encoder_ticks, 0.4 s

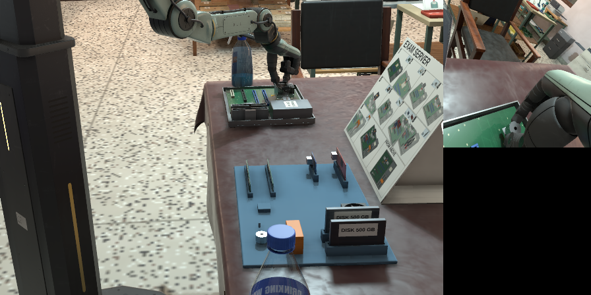R joints -2 28 58 -5 -48 8, 771 35 818, 3 0 -100, 100 -6 3, 6, tips 19 38 148, 21 72 149, 8 54 76, -13 51 68. Torso joints 730. Base. Camera -669 -1157 1398, 64 66 -40, 71 -70 -2
2021,2366,2711,1993,1502,2137,6,19,38,148,21,72,149,8,54,76,-13,51,68,730,0,0,2048

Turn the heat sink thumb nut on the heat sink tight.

1974,2380,2690,1798,1446,2467,0,24,75,132,28,36,132,8,53,76,-13,51,67,730,0,0,2048
